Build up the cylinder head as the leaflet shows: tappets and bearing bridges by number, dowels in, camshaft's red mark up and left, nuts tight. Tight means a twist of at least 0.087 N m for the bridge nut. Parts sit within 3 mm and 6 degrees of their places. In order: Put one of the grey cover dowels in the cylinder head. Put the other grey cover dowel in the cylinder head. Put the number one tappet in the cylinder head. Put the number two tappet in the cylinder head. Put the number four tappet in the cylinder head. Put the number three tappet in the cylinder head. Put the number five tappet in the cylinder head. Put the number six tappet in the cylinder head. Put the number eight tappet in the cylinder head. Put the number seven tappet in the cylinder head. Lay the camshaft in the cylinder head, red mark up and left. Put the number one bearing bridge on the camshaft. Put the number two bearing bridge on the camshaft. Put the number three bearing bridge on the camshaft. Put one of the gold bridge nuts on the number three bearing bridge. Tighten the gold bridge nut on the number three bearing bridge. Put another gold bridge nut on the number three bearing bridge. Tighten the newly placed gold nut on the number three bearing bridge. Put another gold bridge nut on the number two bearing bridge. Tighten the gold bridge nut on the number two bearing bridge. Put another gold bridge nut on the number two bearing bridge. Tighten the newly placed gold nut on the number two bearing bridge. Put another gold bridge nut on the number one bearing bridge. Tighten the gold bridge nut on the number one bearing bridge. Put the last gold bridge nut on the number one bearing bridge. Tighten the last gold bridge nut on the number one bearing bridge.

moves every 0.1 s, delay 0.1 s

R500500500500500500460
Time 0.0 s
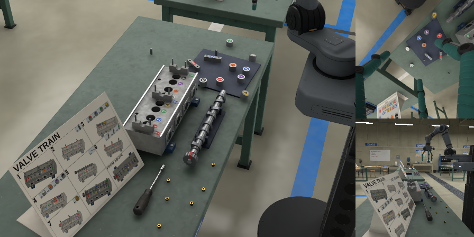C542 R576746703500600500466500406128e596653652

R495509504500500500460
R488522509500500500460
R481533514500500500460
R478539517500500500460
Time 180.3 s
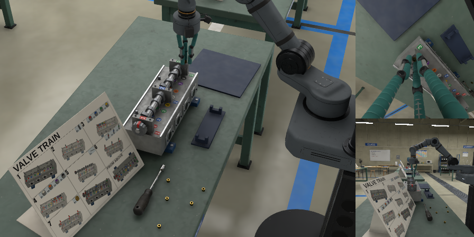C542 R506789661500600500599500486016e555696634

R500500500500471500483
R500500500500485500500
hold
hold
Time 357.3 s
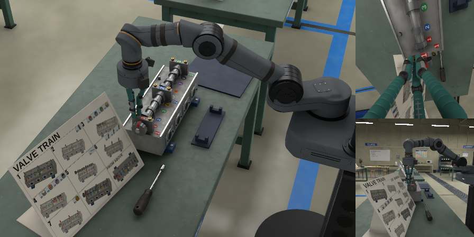C542 R464788581500600500600500492008e522712576

R500501500500557499500
R500501500500557500500
R500501500500557500500e500510494
R500501500500558500500
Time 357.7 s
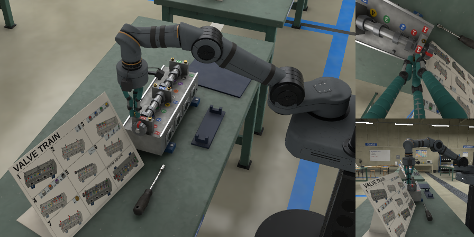C542 R464788581500600500557499418008e521716574

R500501500500558500500
R500501500500557500500
R500501500500557500500e498512497
R500501500500558500500
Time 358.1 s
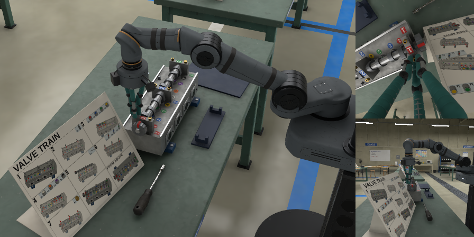C542 R464788581500600500473500404008e521720573

R500501500500557500500
R500501500500557500500
R500501500500557499500e496514500
R500501500500558499500
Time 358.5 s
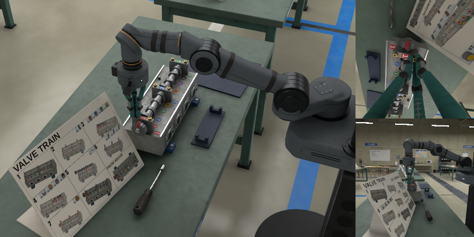C542 R464788581500600500408500460008e520725572

R500501500500558500500
R500501500501557500500
R500501500501557500500e500505498
R500501500500557500500
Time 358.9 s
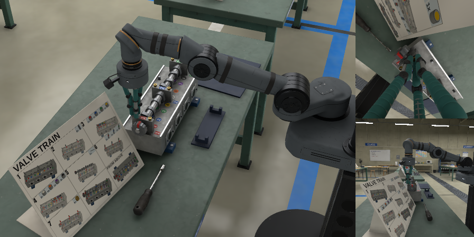C542 R463788581501600500411501546008e519729572

R500501500500558500500e500499500
R500501500500555500500
R500501500500544500500e500498500
R500501500500530499500
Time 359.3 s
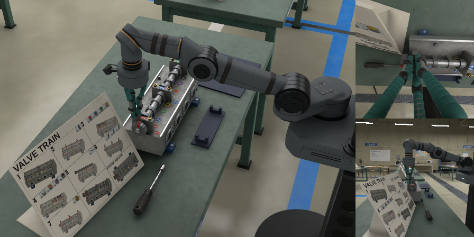C542 R463788581500600500467500594008e519729572

R500501500500516500500
R500500500500505500500
hold
hold
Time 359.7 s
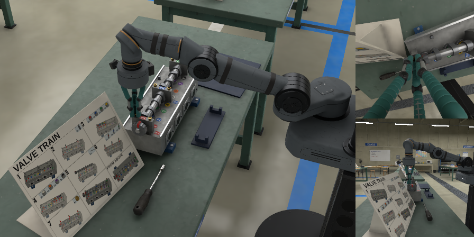C542 R463788581500600500495500600008e519729572

R500500500500500500510
R500500500500500500508
hold
hold
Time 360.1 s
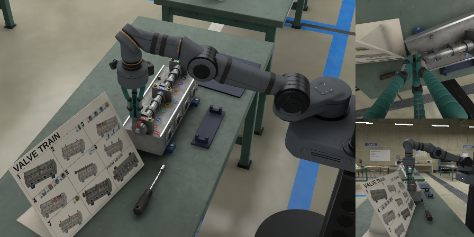C542 R464788581500600500495500600014e519729572

R500500500500497500500
R500500500500485500500
R500500500500471500500
R500500500500458500500
